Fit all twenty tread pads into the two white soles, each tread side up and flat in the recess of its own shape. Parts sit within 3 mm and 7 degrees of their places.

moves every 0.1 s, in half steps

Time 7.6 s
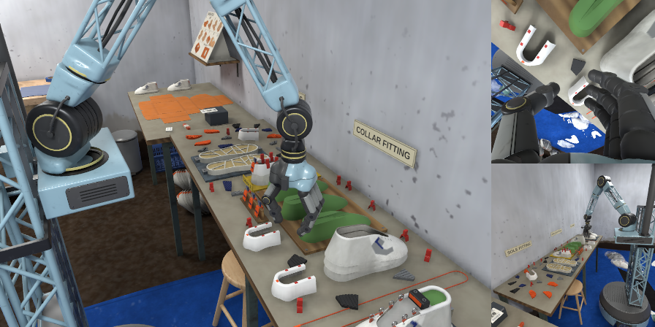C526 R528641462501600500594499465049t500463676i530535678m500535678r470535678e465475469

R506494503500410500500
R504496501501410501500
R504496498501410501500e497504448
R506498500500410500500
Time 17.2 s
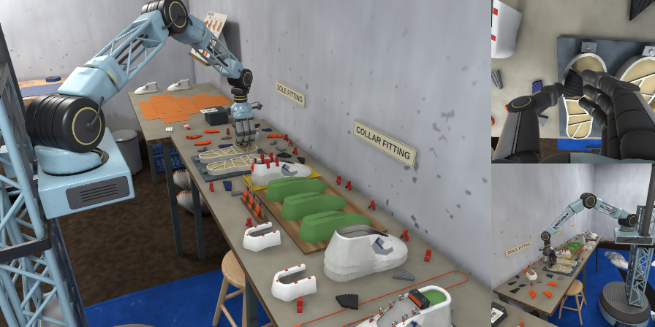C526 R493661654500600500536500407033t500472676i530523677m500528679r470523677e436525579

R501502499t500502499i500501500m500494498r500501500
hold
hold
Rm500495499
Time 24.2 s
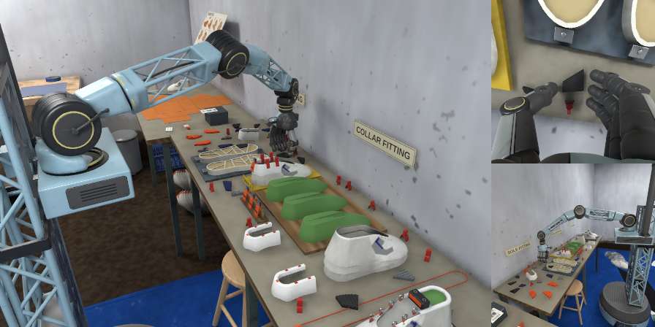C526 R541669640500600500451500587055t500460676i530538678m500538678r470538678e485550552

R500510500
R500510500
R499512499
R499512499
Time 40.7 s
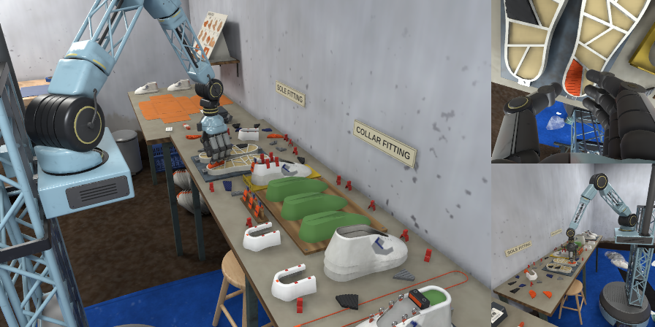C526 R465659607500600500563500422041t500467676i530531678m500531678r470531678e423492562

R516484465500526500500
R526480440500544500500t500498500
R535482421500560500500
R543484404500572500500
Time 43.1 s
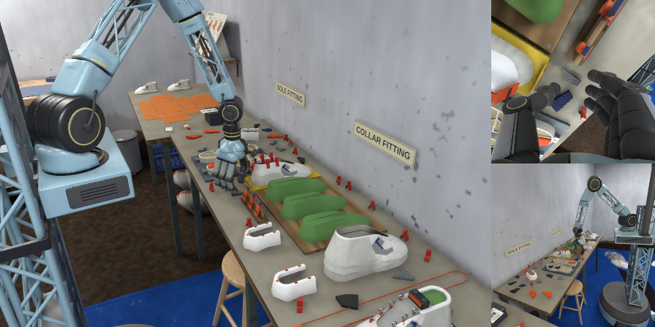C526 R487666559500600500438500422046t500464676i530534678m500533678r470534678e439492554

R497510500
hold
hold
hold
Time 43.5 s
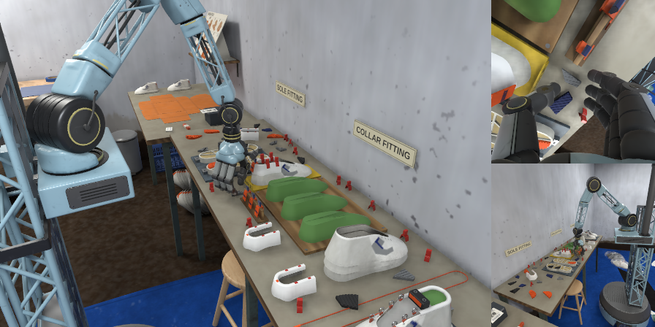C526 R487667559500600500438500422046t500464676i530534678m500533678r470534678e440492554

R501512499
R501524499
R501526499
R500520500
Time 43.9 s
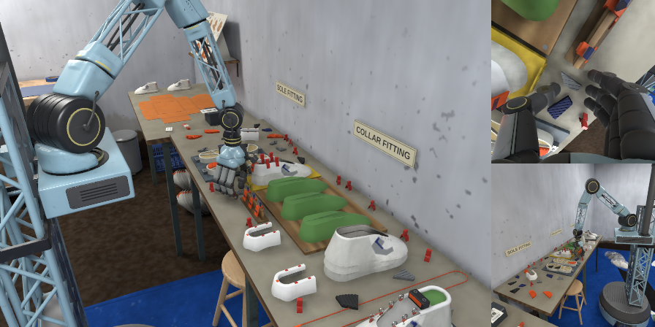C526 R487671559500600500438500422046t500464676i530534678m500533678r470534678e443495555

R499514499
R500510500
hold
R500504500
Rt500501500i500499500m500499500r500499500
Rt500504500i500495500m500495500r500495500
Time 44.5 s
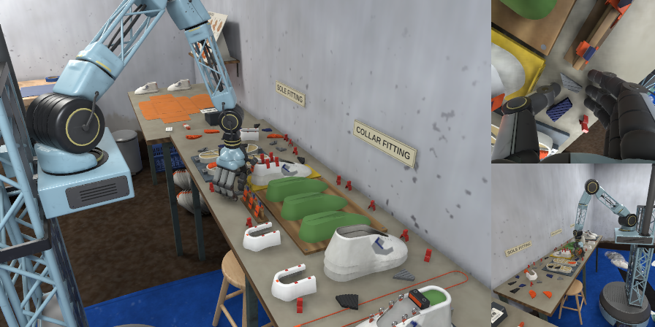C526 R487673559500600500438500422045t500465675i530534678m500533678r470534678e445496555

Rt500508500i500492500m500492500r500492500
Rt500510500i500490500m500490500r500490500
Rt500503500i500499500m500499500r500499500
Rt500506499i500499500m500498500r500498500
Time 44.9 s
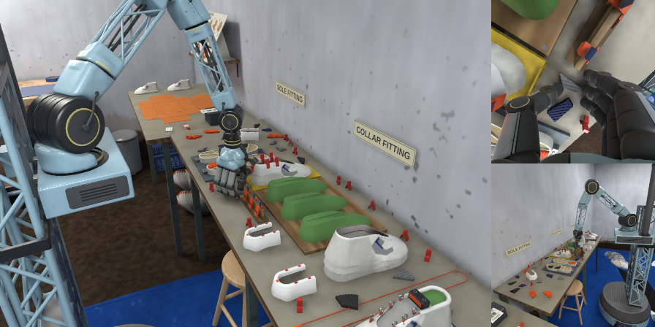C526 R487673559500600500438501422033t500469676i530526678m500526678r470526678e445496554

Rt500506498
Ri500498500
Rt500505499m500497500r500498500
Rm500497499
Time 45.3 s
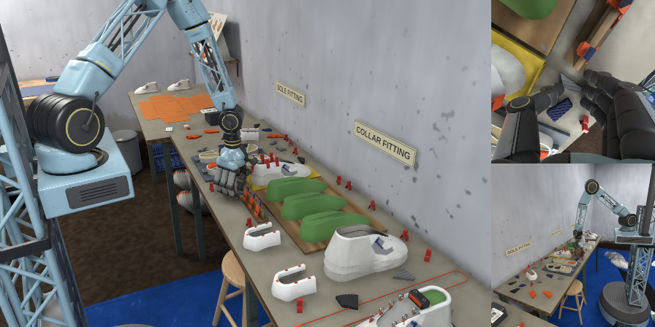C526 R487673559500600500438500422031t500471675i530526678m500526678r470526678e445496555

Rt500505499
R499500499i500499499
R499482501
R502454504500496500500i500499500
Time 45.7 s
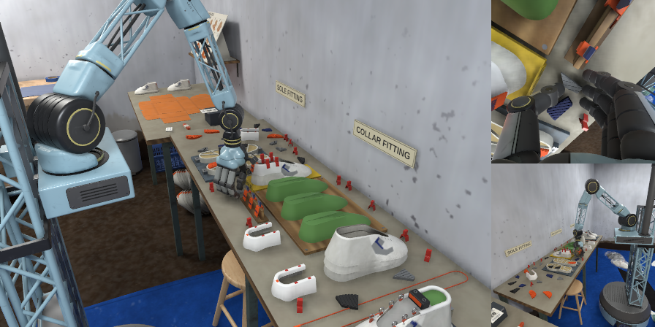C526 R487671559500600500438500421031t500472675i530525677m500527678r470525678e444495555

R503420514500488500500t500502500i500500501
R507398528500476500500t500501500i500501501m500497500r500501500
R513392550500456500500
R518398572500438500500m500496500
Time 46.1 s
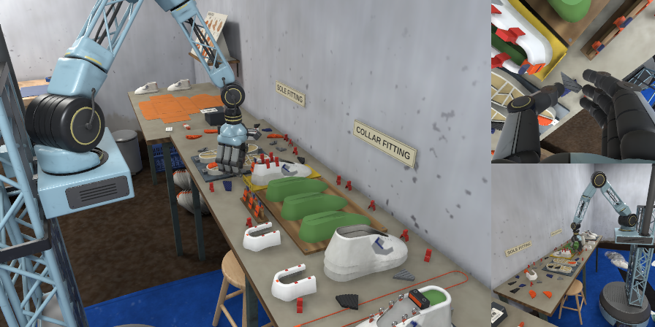C526 R489650567500600501458501409032t500472676i530525678m500527678r470525678e430485551

R523418587499424501500t500503500m500495499
R526442598499414501500i500499500r500499500
R528470602500410500500t500504499
R528494602500410500500
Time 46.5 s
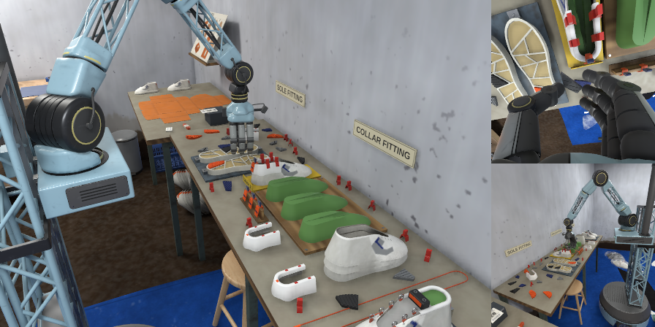C526 R494640587500600500518500402031t500472676i530525678m500527678r470525678e427482550

R526524601500410500500t500506498i500498499m500494498r500498499
R525550600503414500500t500505499
R521576583503428500500
R516588562503446500500r500499500
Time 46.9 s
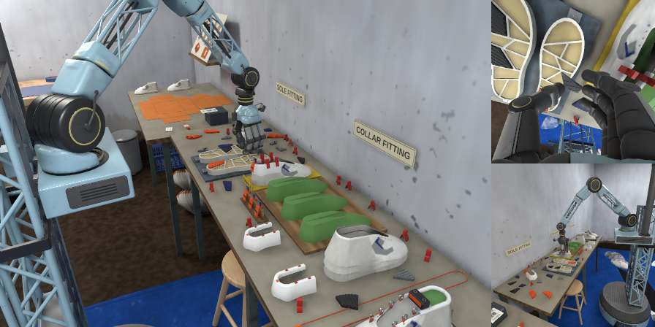C526 R499651605500600499568499427031t500473676i530523677m500527678r470523677e437494557

R508578535503468500500
R503556514503486500500
R501530501
R500514497
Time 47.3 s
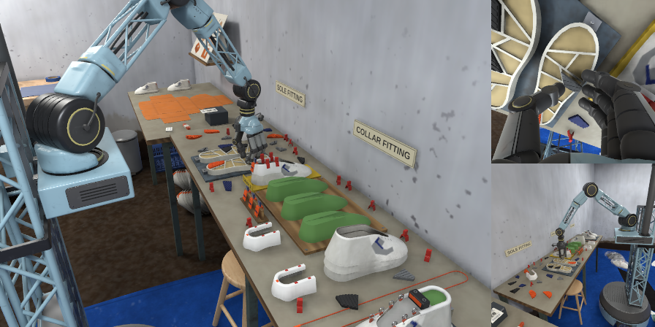C526 R500661609500600500576500435031t500473676i530523677m500527678r470523677e443503562

Rt500503500i500500501m500494499r500501501
Rt500502500i500501501m500495499
Rt500502499
hold
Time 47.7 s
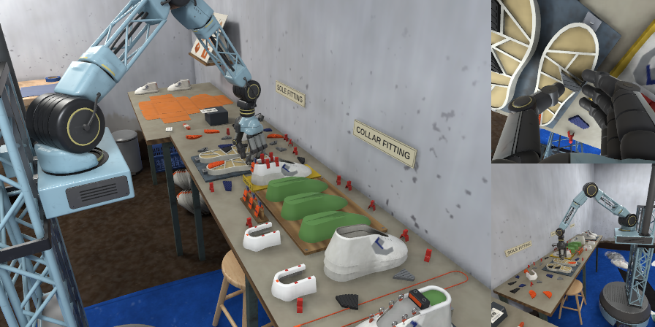C526 R500662609500600500575500434031t500472676i530524678m500527678r470524678e444503562

hold
R499506499
R497512500
R497514500
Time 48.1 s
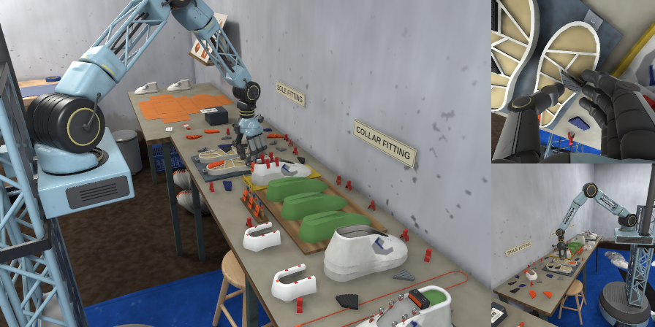C526 R500663609500600500575500434031t500472676i530524678m500527678r470524678e444504562

R500510500
R501506499
R500504500t500502500m500496499
R499502499500498500500t500501500m500499500
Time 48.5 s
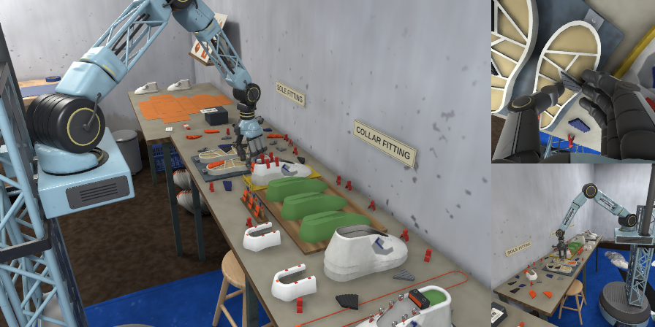C526 R500664609500600500575500434032t500472676i530524678m500527678r470524678e444505563

Rt500499500m500501500
Ri500501500r500501500
Rt500499500i500502500m500501500r500502500
Rt500498500m500501500
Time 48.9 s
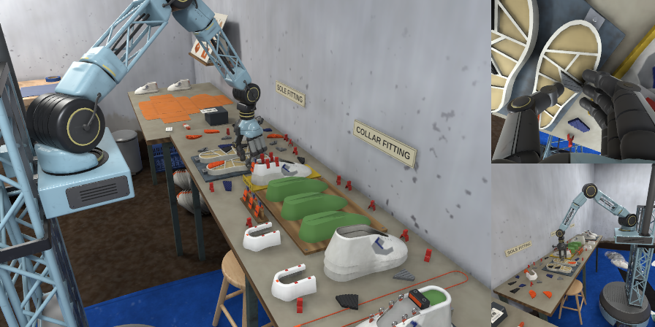C526 R500664609500600500576500435034t500471676i530525678m500528679r470525678e444505562

Rt500496500i500504500m500503500r500504500
Rt500494500i500506500m500504500r500506500
Rt500494500
Rt500495499r500504500
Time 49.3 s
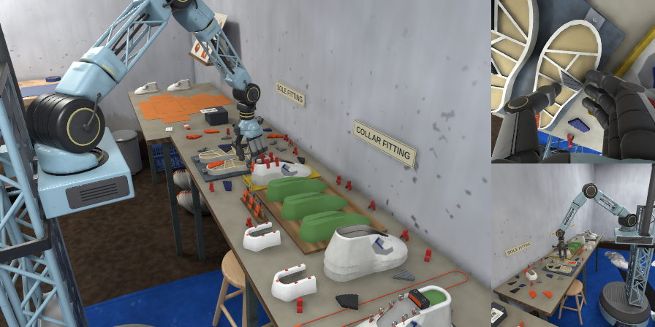C526 R500665609500600500576500435043t500465676i530530678m500532679r470530678e444505562

R500498500t500499500i500502500
R500492500t500501500m500500499
R500480500
R501464499
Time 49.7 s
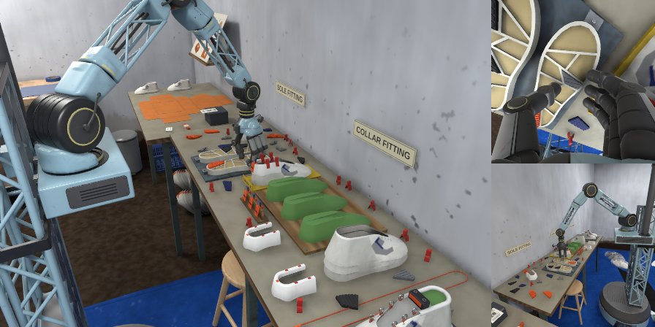C526 R500662609500600500576500435043t500465676i530532678m500532678r470532678e444504562

R503448494500502500500t500499500i500502500m500502500r500502500
R508424480500506500500t500495500i500506500m500506500r500506500
R513408463500512500500t500491500i500509500m500509500r500509500
R520404437500520500500t500491500i500509500m500509500r500509500
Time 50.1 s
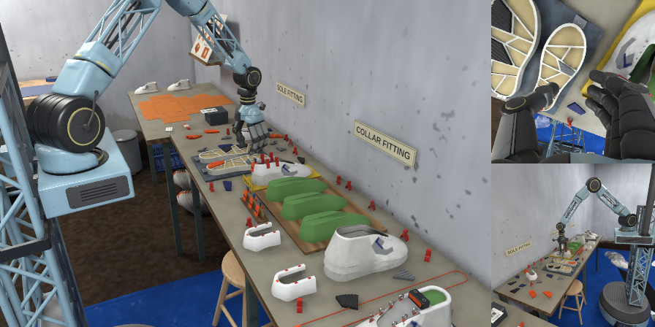C526 R502646603500600501572500430055t500460676i530538678m500538678r470538678e440494556

R528416414500526500500t500493500
R535432398499532501500
R538448388499536501500
R538462385499538501500
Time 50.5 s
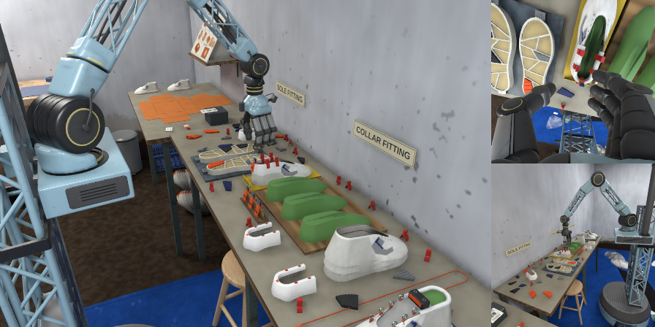C526 R509632582500600501553501415063t500455676i530542678m500542678r470542678e438482543

R540470381497538500500
R540476378497536500500
R540480378499538501500
R540484378500538500500
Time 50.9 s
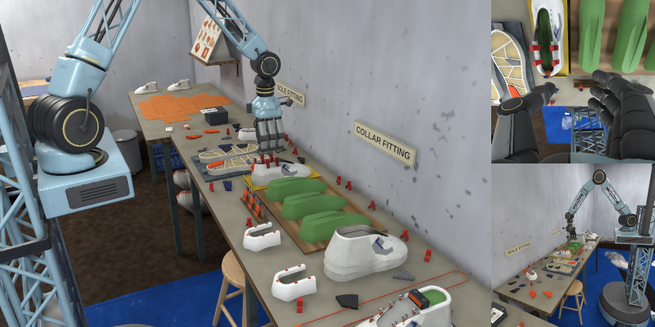C526 R517628557500600501528501404064t500455676i530542678m500542678r470542678e439476533

R542486378500538500500
R541490380497538500500
R541492377497538500500
R540494378499538501500
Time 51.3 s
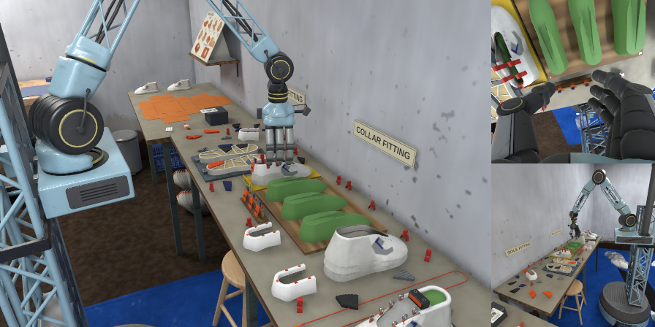C526 R525626531500600500501500400064t500455676i530542678m500542678r470542678e444474525

R541494377500538500500
R541496377499538499500
R542498378499538499500
R541498380499538499500
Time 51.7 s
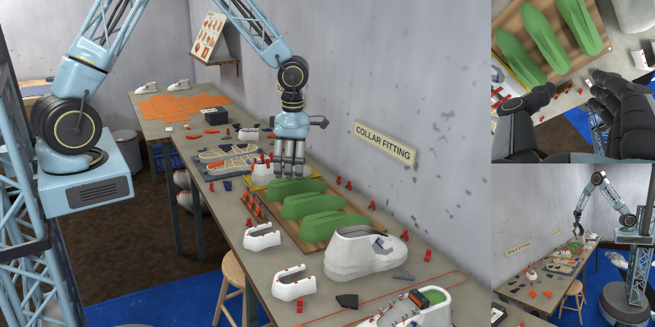C526 R534625505500600500473500404064t500455676i530542678m500542678r470542678e451474518

R541500377500538500500
R540502378499538501500
R541504377499540501500
R542506378499538499500
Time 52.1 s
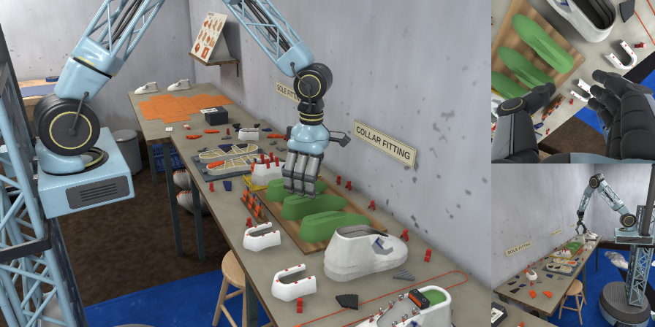C526 R542625480499600500447500415064t500455676i530542678m500542678r470542678e461478511

R541508377499538499500
R540510378499538499500
R540514378500538500500
R540520378499538499500
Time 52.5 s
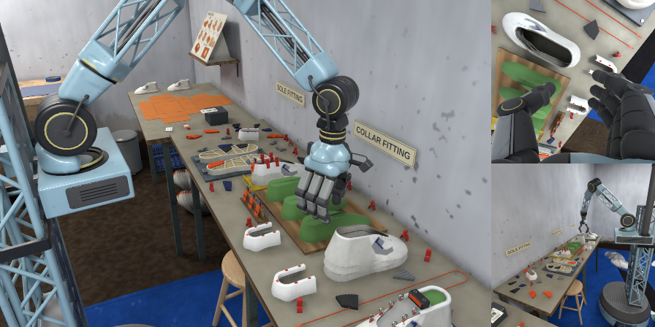C526 R551628454499600501426500433064t500455676i530542678m500542678r470542678e472485503

R540528381499536499500
R537546390499534499500
R535564398500532500500
R525588420499526499500
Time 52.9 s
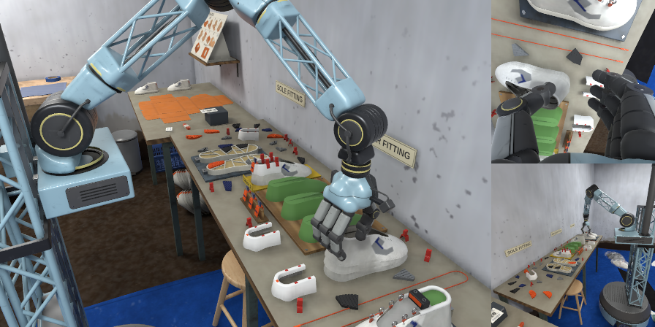C526 R558639431499600500412499452064t500455676i530542678m500542678r470542678e487497492

R518606446499518499500
R508614474
R504610490500504497500
R500586497
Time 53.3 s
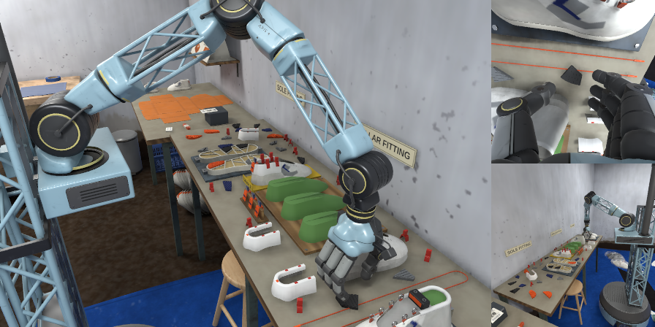C526 R560661426499600500409499459064t500455676i530542678m500542678r470542678e498513485

R499556501
R499526504499498499500
hold
hold
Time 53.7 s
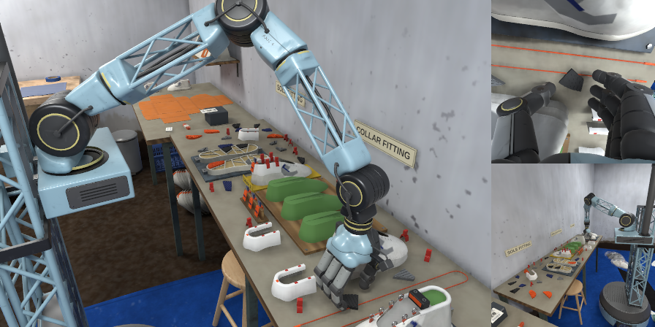C526 R560667426500600500409500458064t500455676i530542678m500542678r470542678e500517484

hold
R500502500
R500504500
R500504500
hold
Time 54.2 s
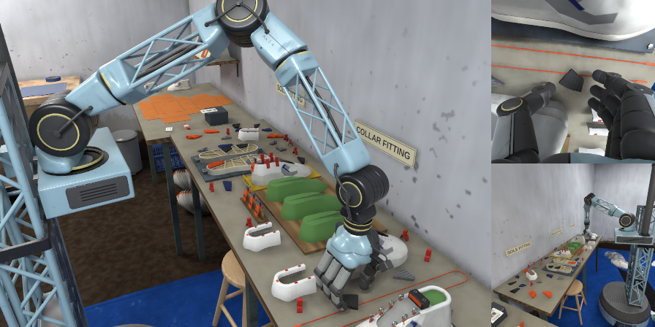C526 R560667426500600500409500458064t500455676i530542678m500542678r470542678e501517484

hold
hold
R503512503
R506524505
R504528504
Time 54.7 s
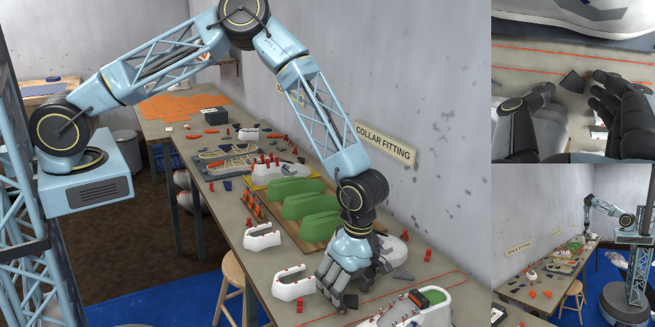C526 R560671427500600500409500458064t500455676i530542678m500542678r470542678e501519484

R501520501
R499512501
R499510501
R500506500
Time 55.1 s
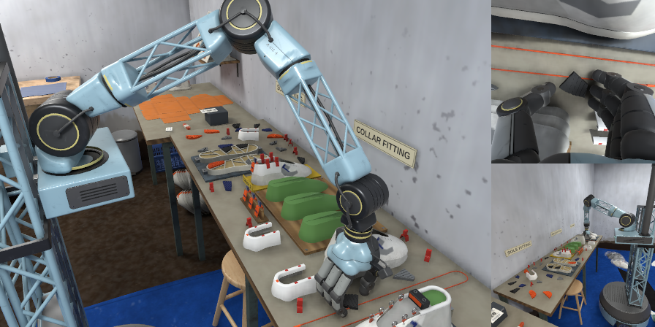C526 R561673427500600500409500458064t500455676i530542678m500542678r470542678e503521484

Rt500502500i500498500m500499500r500498500
Rt500505500i500495500m500495500r500495500
Rt500509500i500491500m500492500r500491500
Rt500501500i500499500m500500501r500499500
Rt500505499i500499500m500499500r500498500
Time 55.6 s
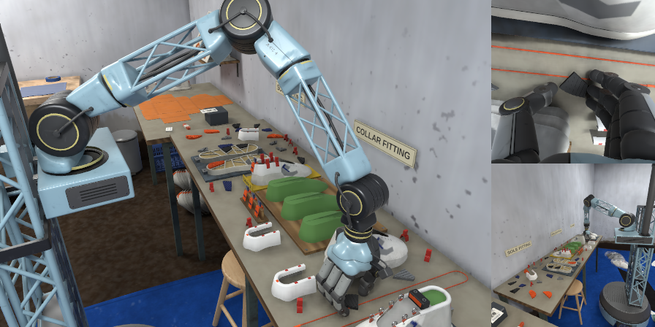C526 R561673427500600500409500458055t500459676i530537678m500537678r470538678e503521484

Rt500507499i500497500m500497500r500497500
hold
hold
Rt500505499i500497499m500496499r500496499
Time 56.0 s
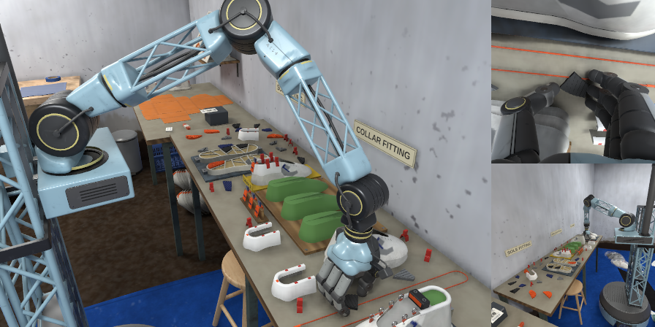C526 R561673427500600500409500458051t500463675i530535678m500537678r470536678e503521484

Rt500505499m500495499
Ri500498500
R499500501r500499500
R499480501
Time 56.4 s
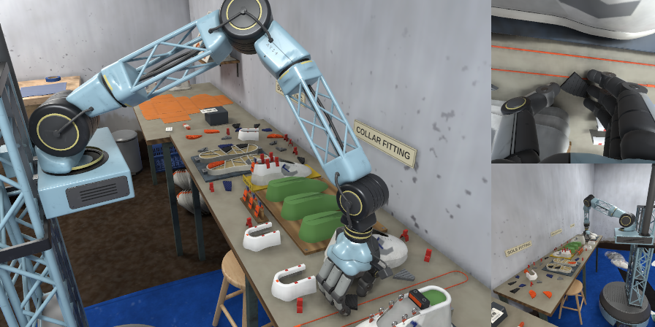C526 R561673427500600500409500458050t500464675i530533678m500537678r470533677e503521484

R499454501i500499500
R499418501m500494500
R499392504500498500500
R496378516500492500500t500505499r500499500
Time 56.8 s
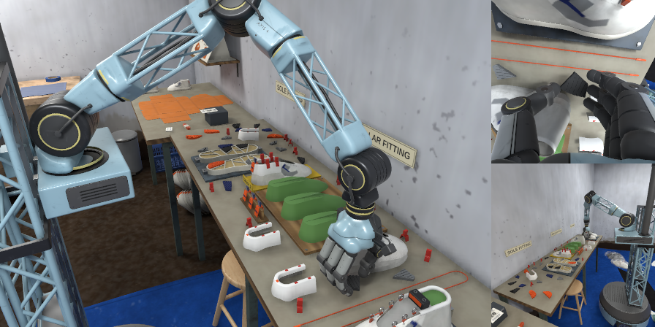C526 R560655428500600500410500457050t500464675i530532678m500537679r470533677e497511486

R491376530500484500500i500499500m500494499
R485386557501468501500
R479404579500454503500m500493499
R471428601499442501500
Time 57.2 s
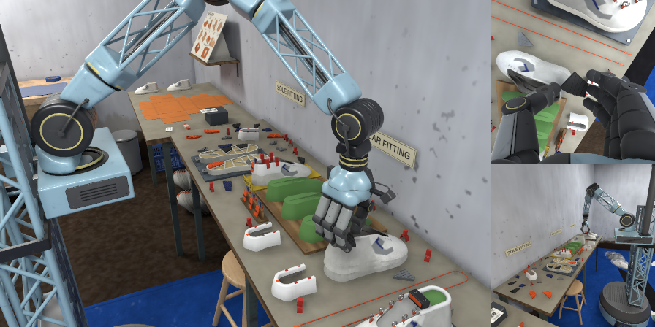C526 R557633440500600500423500436049t500464675i530532678m500537679r470532677e484494493

R466450616499434501500
R465466623501430501500
R465476626501430501500
R465484626501430501500
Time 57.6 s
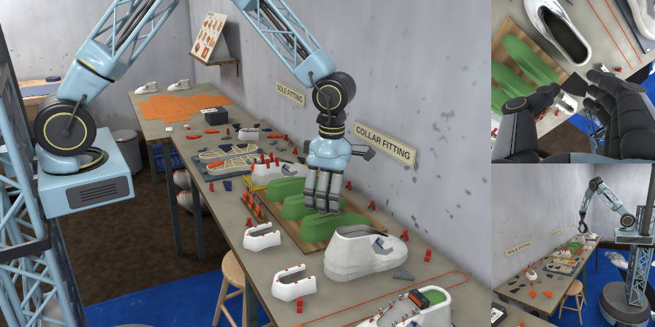C526 R550626466501600500464500407049t500464675i530532678m500537679r470532677e470482500

R463488627500428503500
R463492627500428500500
R463494627501428501500
R463494627501428501500
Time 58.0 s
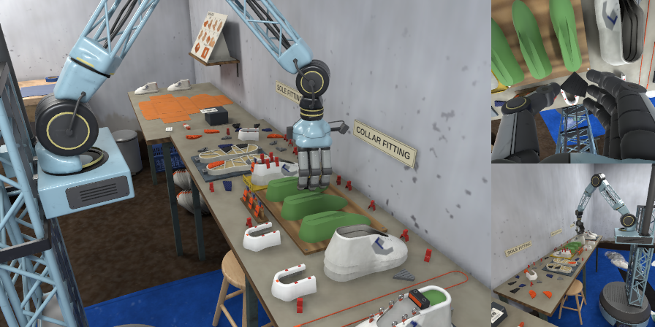C526 R542624492500600500516500401049t500464675i530532678m500537679r470532677e460476505

R465498626501428501500
R466500627501428501500
R465500626500428500500
R463502627500430500500
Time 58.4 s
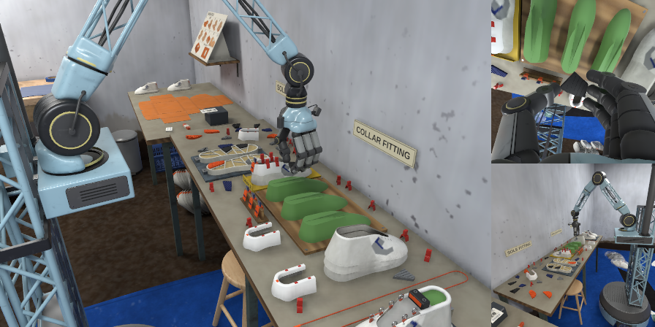C526 R535624519501600499563499423049t500464675i530532678m500537679r470532677e454473510

R462504629501430501500
R463506627501428501500
R465508626501428501500
R465510626501428501500
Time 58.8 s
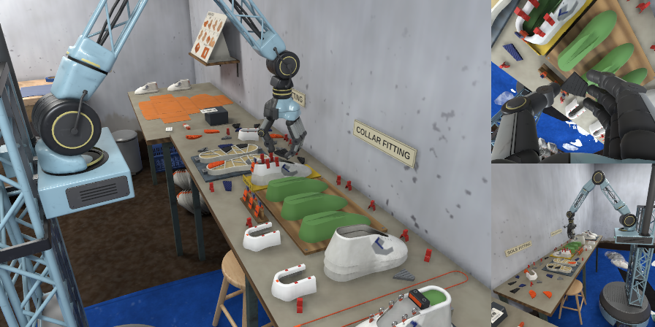C526 R527626546500600499593500464049t500464675i530532678m500537679r470532677e451474516

R465512626501430501500
R465514626503430500500
R463516624503430500500
R465522623503430500500
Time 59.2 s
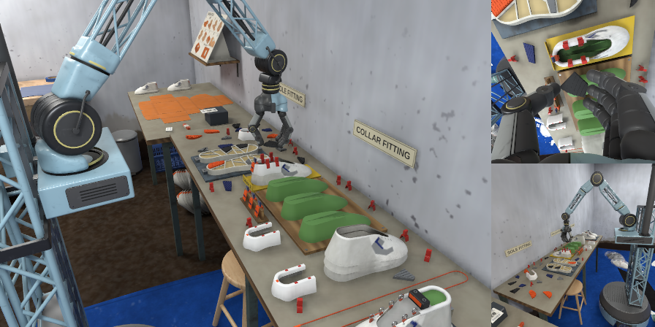C526 R520629572500600500599500515049t500464675i530532678m500537679r470532677e452478524

R465526623500430500500
R466536621500432500500
R466544619503434500500
R469562610503438500500
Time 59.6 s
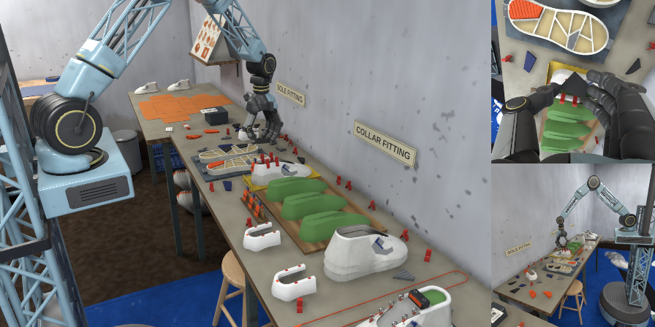C526 R513637597500600500580500560049t500464675i530532678m500537679r470532677e455487534

R472576597503444500500
R477592574500458500500
R485598549501472499500
R492582523503486500500
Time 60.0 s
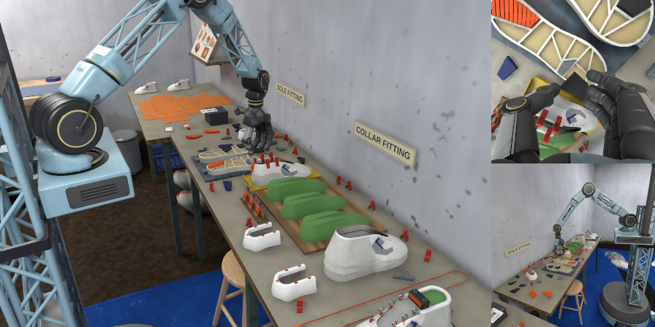C526 R509656612500600499560501580049t500464675i530532678m500537679r470532677e461501546

R499556507503494500500
R503530500
R501514499
hold
